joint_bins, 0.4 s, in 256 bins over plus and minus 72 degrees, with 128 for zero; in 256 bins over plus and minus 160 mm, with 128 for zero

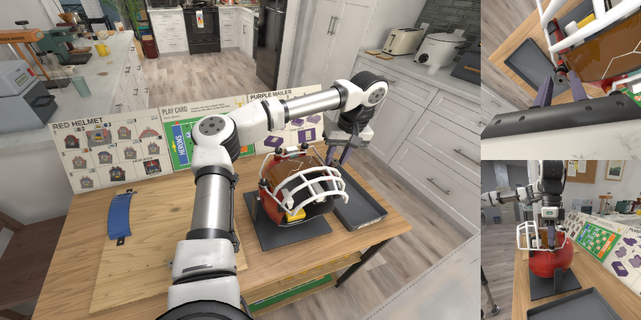R joints 17 98 81 84 83 99 107, 528 -490 279, 0 0 -100, 49 87 0, 31. Torso joints 684. Base. Head -25 43. Camera 245 -36 701, 66 -31 -68, -43 -90 0

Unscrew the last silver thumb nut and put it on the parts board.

128 126 126 128 130 130 212 0 128 128 128 128 128 128
